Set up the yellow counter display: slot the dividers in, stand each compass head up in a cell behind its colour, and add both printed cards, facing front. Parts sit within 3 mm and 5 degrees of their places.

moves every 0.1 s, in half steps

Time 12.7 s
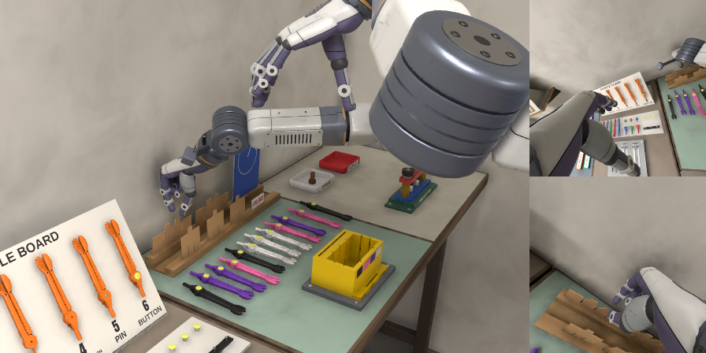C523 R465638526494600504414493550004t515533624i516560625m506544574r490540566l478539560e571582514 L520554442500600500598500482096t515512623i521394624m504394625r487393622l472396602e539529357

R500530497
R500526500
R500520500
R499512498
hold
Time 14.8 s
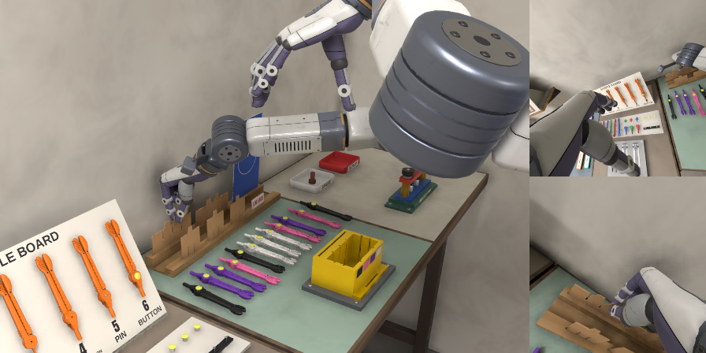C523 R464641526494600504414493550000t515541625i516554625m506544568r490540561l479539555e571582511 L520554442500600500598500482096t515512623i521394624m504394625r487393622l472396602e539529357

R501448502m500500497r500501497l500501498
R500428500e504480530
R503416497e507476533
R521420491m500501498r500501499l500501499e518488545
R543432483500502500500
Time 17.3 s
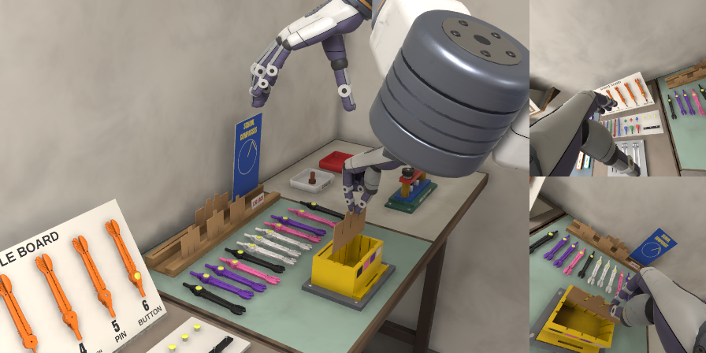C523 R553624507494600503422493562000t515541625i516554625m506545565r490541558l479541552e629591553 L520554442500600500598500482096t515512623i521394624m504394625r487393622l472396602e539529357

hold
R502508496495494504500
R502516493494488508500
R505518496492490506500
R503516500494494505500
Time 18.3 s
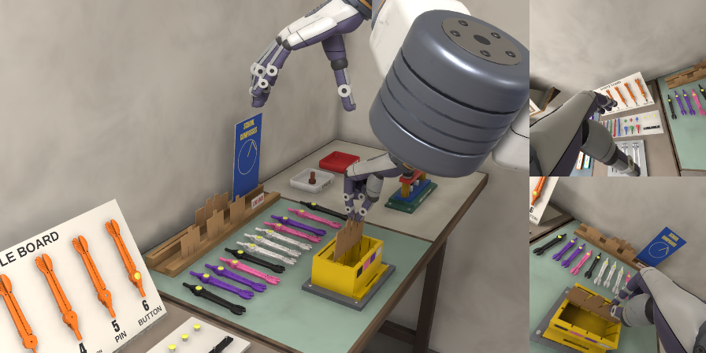C523 R554628506489599497419493558000t515541625i516554625m506545565r490541558l479541552e635588555 L520554442500600500598500482096t515512623i521394624m504394625r487393622l472396602e539529357

R503500503498500501500
R504500505
R504498507498500501500
R502498506
R502500506
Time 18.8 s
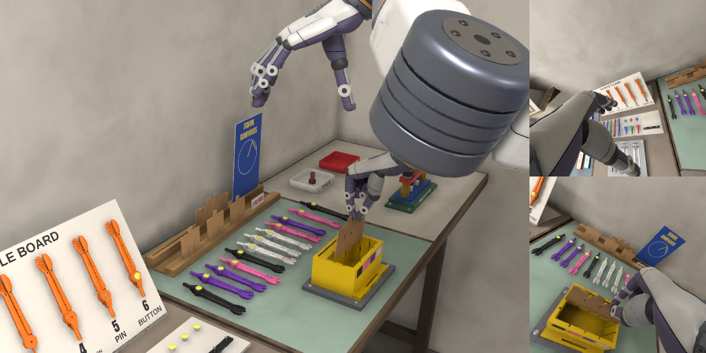C523 R554628507488599496419493558000t515541625i516554625m506545565r490541558l479541552e637586557 L520554442500600500598500482096t515512623i521394624m504394625r487393622l472396602e539529357

R503500503
hold
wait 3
R500502500502498499500
R499502498503500497500
R497502497505500496500e485504497
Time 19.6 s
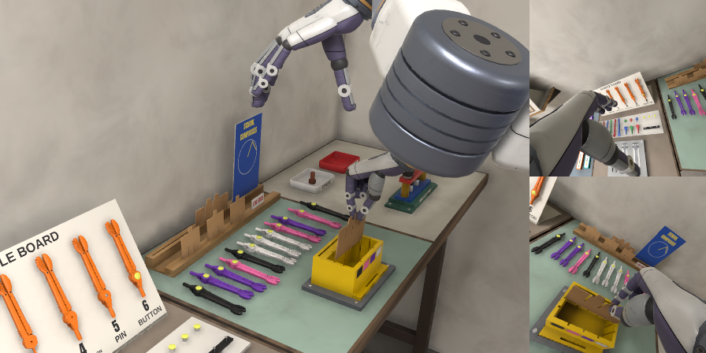C523 R554628508489599497419493558000t515541625i516554625m506545565r490541558l479541552e637586557 L520554442500600500598500482096t515512623i521394624m504394625r487393622l472396602e539529357

R497502497505502496500
R497502497505502496500
R496502495507502496500
R498502494509500495500
R498504494
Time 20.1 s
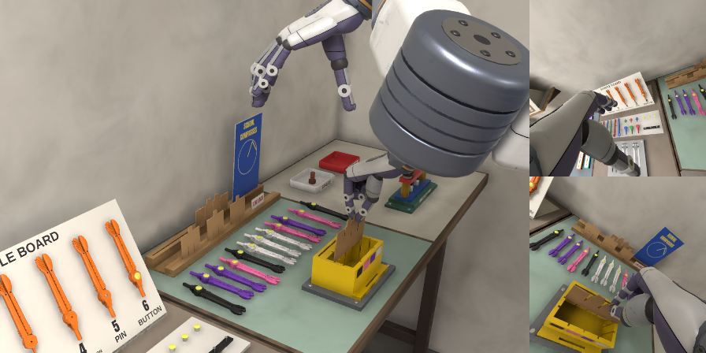C523 R554628507492600502419492558000t515541625i516554625m506545565r490541558l479541552e633589555 L520554442500600500598500482096t515512623i521394624m504394625r487393622l472396602e539529357

hold
R500500500
hold
hold
R500506500
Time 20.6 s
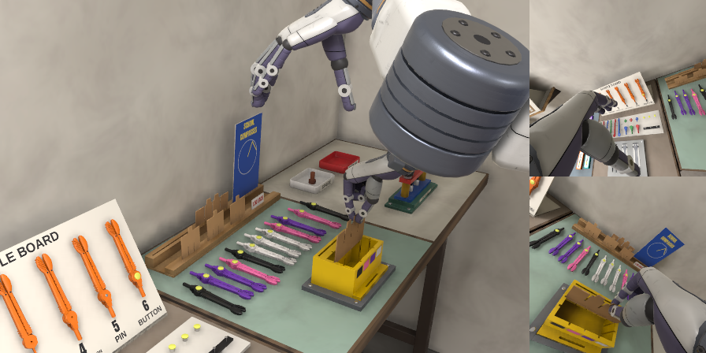C523 R554629507493600503419492558000t515541625i516554625m506545565r490541558l479541552e632590554 L520554442500600500598500482096t515512623i521394624m504394625r487393622l472396602e539529357

R500516500498500501500
R501532502
R501544502
R501554502
R499554498
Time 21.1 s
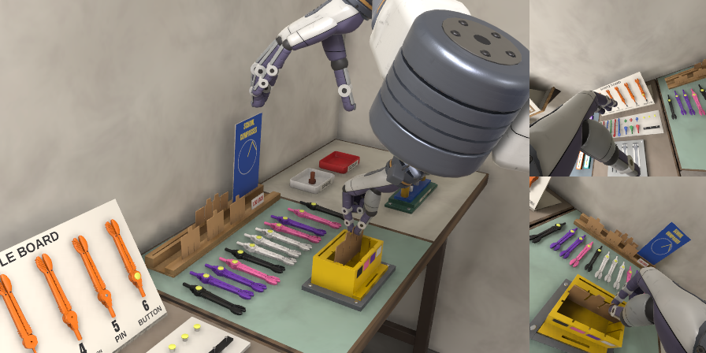C523 R554637507492600502419492558000t515541625i516554625m506545565r490541558l479541552e635592553 L520554442500600500598500482096t515512623i521394624m504394625r487393622l472396602e539529357

R500542500
R500528500
R501514502
R501506502
hold
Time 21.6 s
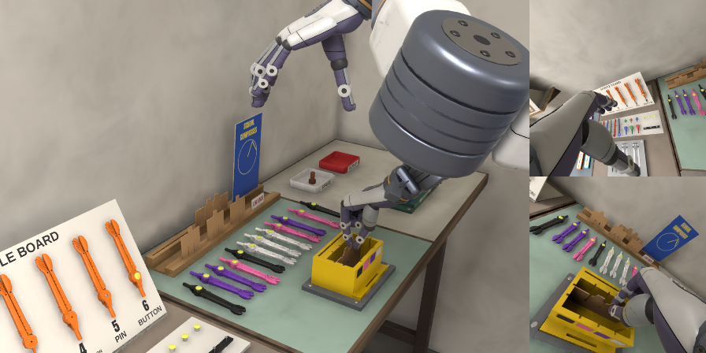C523 R554643507492600502419492558000t515541625i516554625m506545565r490541558l479541552e636594552 L520554442500600500598500482096t515512623i521394624m504394625r487393622l472396602e539529357

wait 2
Rt500504499i500497499
Rt500501500i500499500
Rt500498500i500502500
Rt500496500i499504500
Rt500492499i499507499m500500502r500500502l500500502
Rm500498504r500500503l500499504
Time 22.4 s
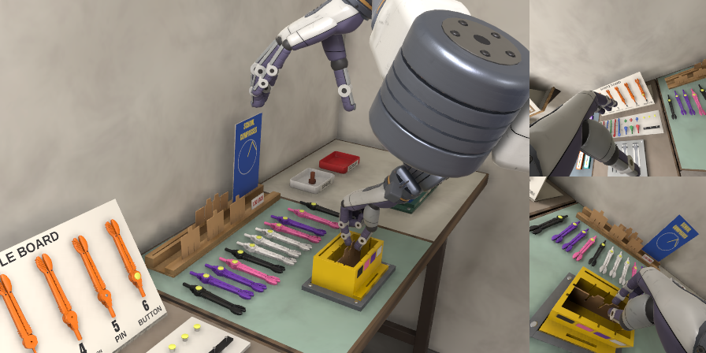C523 R554643507492600502419492558001t515535624i516559625m506545566r490541559l479541553e636594552 L520554442500600500598500482096t515512623i521394624m504394625r487393622l472396602e539529357

Ri500503500m500500503r500500504
Rt500499500m500498505r499500504l500500503
R500494500l500500502
R500486500m500499504r500500502
R500472500r500500502l500500501
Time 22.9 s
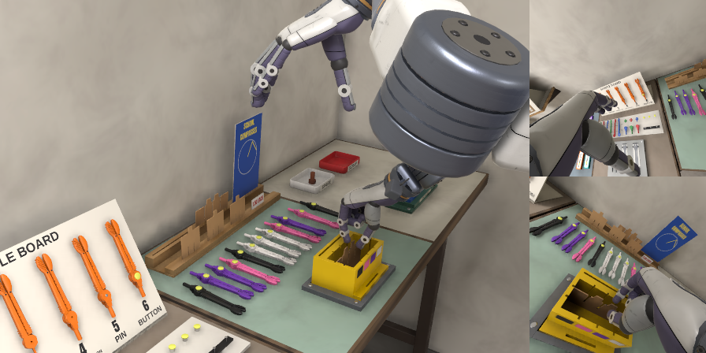C523 R554641507492600502419492558003t515533624i516561625m506542572r490541564l478540558e636593552 L520554442500600500598500482096t515512623i521394624m504394625r487393622l472396602e539529357

R500460500m500501502l500500501
R482458512
R451464532500498500500m500501502r500499501e475478510
R422476550l501499501
R405486564502496499500
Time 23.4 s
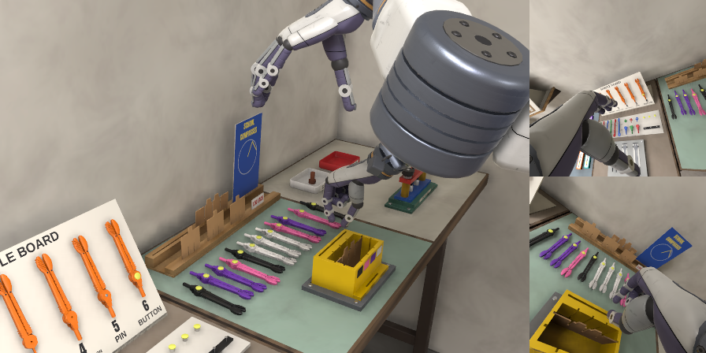C523 R544633514492600502418492557004t515533624i516561625m506544574r490540566l478539559e632589554 L520554442500600500598500482096t515512623i521394624m504394625r487393622l472396602e539529357

R399494569
R398498571502496499500
R398502571500496500500
R399506569500494500500
R398508571e445496483
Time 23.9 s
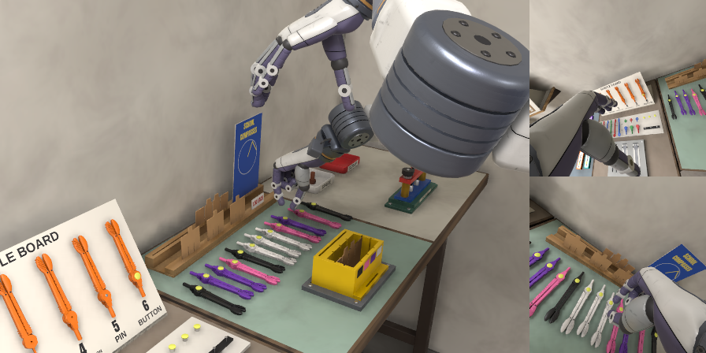C523 R519633531494600502416494554004t515533624i516561625m506544575r490540566l479539559e621589552 L520554442500600500598500482096t515512623i521394624m504394625r487393622l472396602e539529357

R398508571503496500500
R399510569503496500500
R399512569503496500500
R399510569503496500500
R403510568
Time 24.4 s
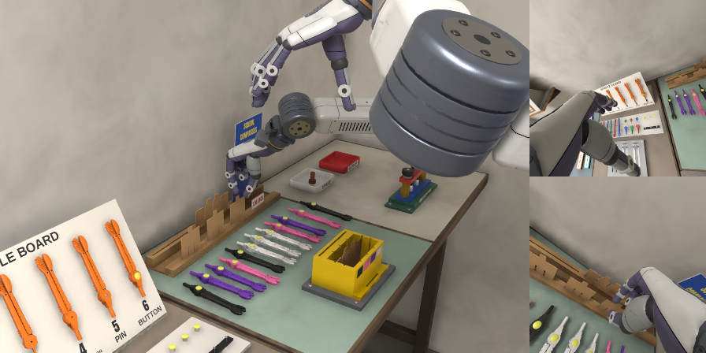C523 R495635549494600503414494551004t515533624i516561625m506544575r490540566l479539559e604588545 L520554442500600500598500482096t515512623i521394624m504394625r487393622l472396602e539529357

R416510561
R432508550501498502500
R455506534
hold
hold
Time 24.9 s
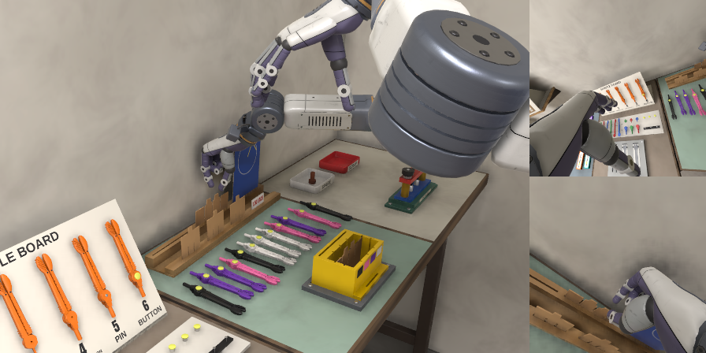C523 R483637558494600503414493550004t515533624i516561625m506544575r490540566l479539559e589584537 L520554442500600500598500482096t515512623i521394624m504394625r487393622l472396602e539529357

hold
hold
hold
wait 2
R502502499
hold
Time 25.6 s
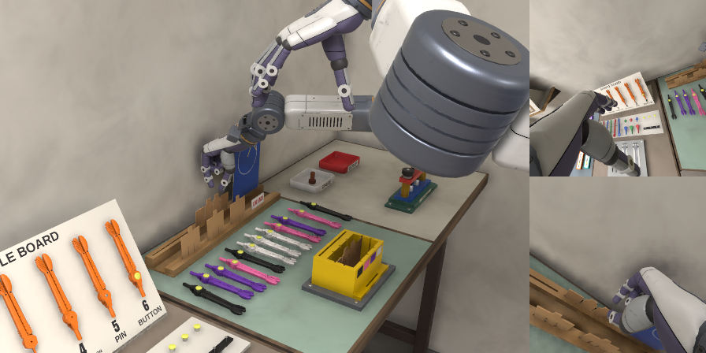C523 R483637558494600503414493550004t515533624i516561625m506544575r490540566l479539559e590584537 L520554442500600500598500482096t515512623i521394624m504394625r487393622l472396602e539529357

hold
hold
R499510498
R499520498
R497528497
R497524500
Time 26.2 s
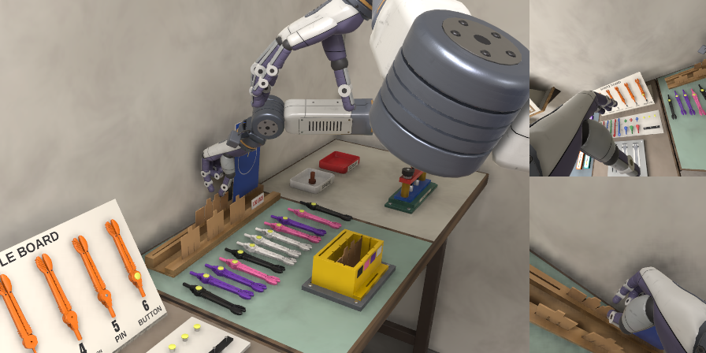C523 R483640557494600503414493550004t515533624i516561625m506544575r490540566l479539559e589585536 L520554442500600500598500482096t515512623i521394624m504394625r487393622l472396602e539529357

R498518501
R500510500
R500506500
hold
R500500500
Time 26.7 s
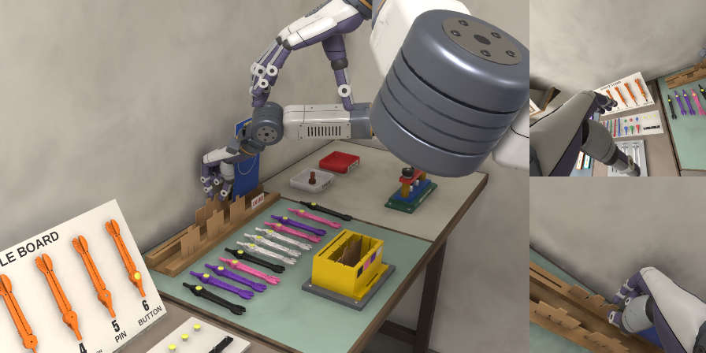C523 R483643557494600503414493550004t515533624i516561625m506544575r490540566l479539559e589586534 L520554442500600500598500482096t515512623i521394624m504394625r487393622l472396602e539529357

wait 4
R500498500
hold
hold
hold
Rt500504500i500496500
hold
Rt500504500i500495500
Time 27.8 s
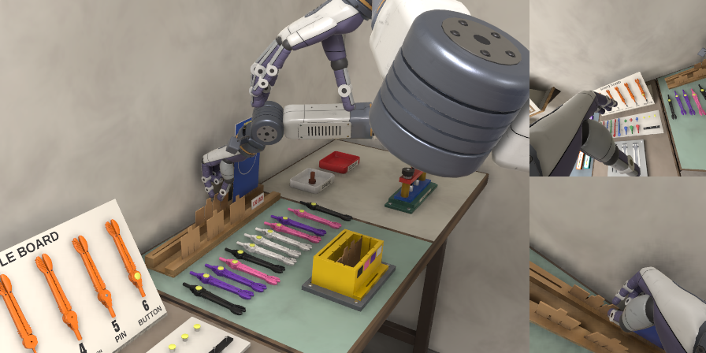C523 R483643557494600503414493550000t515536624i516557625m506544575r490540566l479539559e589586535 L520554442500600500598500482096t515512623i521394624m504394625r487393622l472396602e539529357

Rt500504500i501495500
Rt500504500i501495500
Rt500504500i501495500
Rt500501500i500498500
Rt500504498i500495498m500500499r500500499
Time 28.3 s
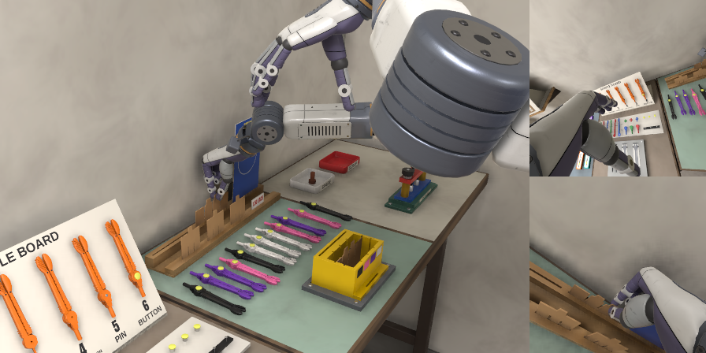C523 R483642557494600503414493550000t515539625i517553626m506544575r490540566l479539559e589586535 L520554442500600500598500482096t515512623i521394624m504394625r487393622l472396602e539529357

R498496501t500507497i501492496m500500497r500500497l500500497
R498490501t501508497i501495497l501500497
R500474500t501511497i501494498m500500497r500500497
R503456500t501510497m500500497r500500497l501501498
R501436502i501495498m500500497l500500498e506476523
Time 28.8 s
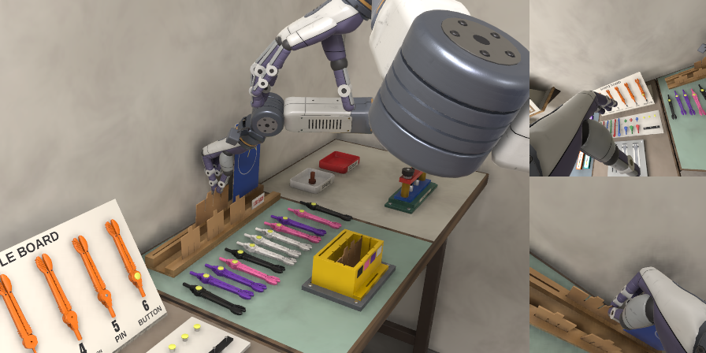C523 R483636557494600504414493550000t515538625i517550625m506544570r490540562l479540556e589585536 L520554442500600500598500482096t515512623i521394624m504394625r487393622l472396602e539529357

R501422502m500500497r500500497l500500498
R512416490t501510497m500500497l500500498
R537424472
R565436453500502500500m500500497r500501498l500501498
R584450439
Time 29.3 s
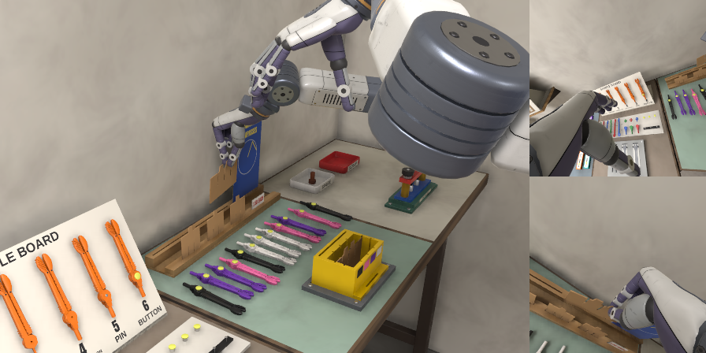C523 R491618551493600504414492551000t515538625i517550625m506544566r490540558l479540553e596581544 L520554442500600500598500482096t515512623i521394624m504394625r487393622l472396602e539529357

R595464433499504498500
R598476430i500496499m500501499r500502499l500501500e566498539
R599484432499504498500e565496535
R601488431499504498500e561496530
R602494429499506498500e555500523
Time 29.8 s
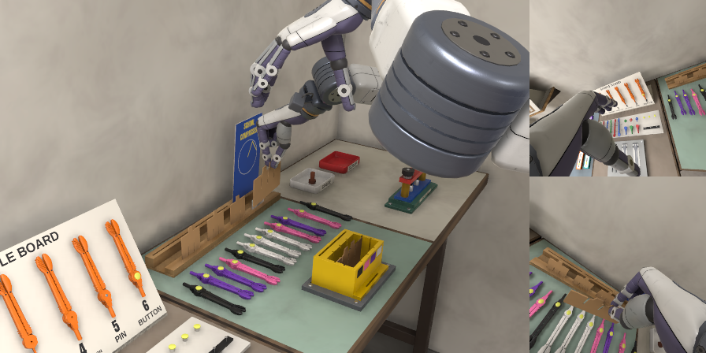C523 R515613534493600504416492554000t515539624i517551626m506545564r490542557l478541552e612581553 L520554442500600500598500482096t515512623i521394624m504394625r487393622l472396602e539529357

R602498429497506500500e549500519
R602502429497506500500e544498516
R604506431499506498500
R604510431499506498500
R601516431499506498500
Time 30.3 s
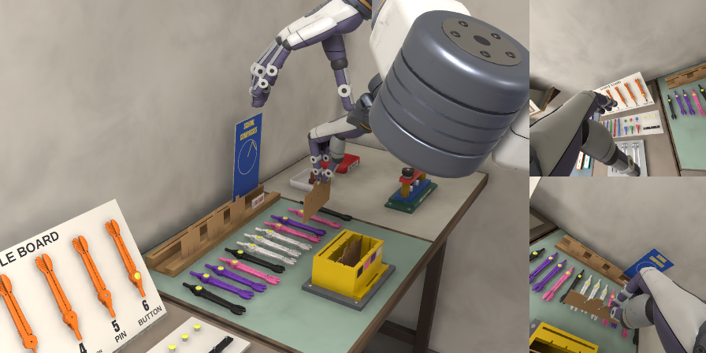C523 R539614517493600504419492558000t515539624i517552626m506545564r490542557l478541552e623581557 L520554442500600500598500482096t515512623i521394624m504394625r487393622l472396602e539529357

R599524432497506497500
R592532435497506497500
R574540448499506498500
R548546464499506498500
R526540481
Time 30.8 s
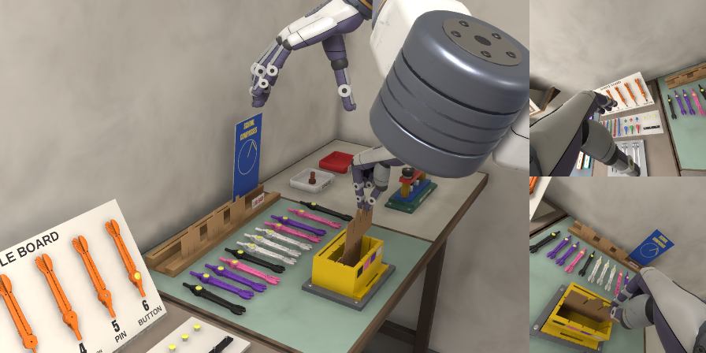C523 R557622504494600503422493562000t515539624i517552626m506545564r490542557l478541552e628587555 L520554442500600500598500482096t515512623i521394624m504394625r487393622l472396602e539529357

R509524492
hold
hold
R502500499500500500500t502509498i501494498
hold
